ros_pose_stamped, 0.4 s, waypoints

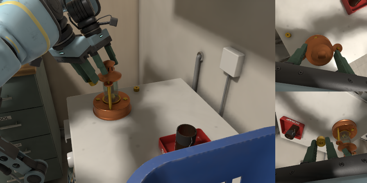R 453 -114 237, 40 14 -91, -74 63 -23, 23. L 493 61 188, 38 -17 -91, -41 -91 0, 72. Base. Camera 553 -682 537, 5 85 -52, 100 -6 -1
right_pose: {position: {x: 0.4526, y: -0.1139, z: 0.2374}, orientation: {x: -0.431, y: 0.876, z: -0.028, w: 0.214}}
right_gripper: {position: 0.0230}
left_pose: {position: {x: 0.4932, y: 0.0612, z: 0.1883}, orientation: {x: 0.955, y: -0.203, z: 0.210, w: 0.046}}
left_gripper: {position: 0.0720}
base: {forward: 0.0000, left: 0.0000, turn_left: 0.000}

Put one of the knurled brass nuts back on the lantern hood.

right_pose: {position: {x: 0.4524, y: -0.1139, z: 0.2376}, orientation: {x: -0.431, y: 0.876, z: -0.028, w: 0.214}}
right_gripper: {position: 0.0133}
left_pose: {position: {x: 0.4924, y: 0.0612, z: 0.1999}, orientation: {x: 0.955, y: -0.203, z: 0.210, w: 0.047}}
base: {forward: -0.0001, left: -0.0001, turn_left: 0.000}
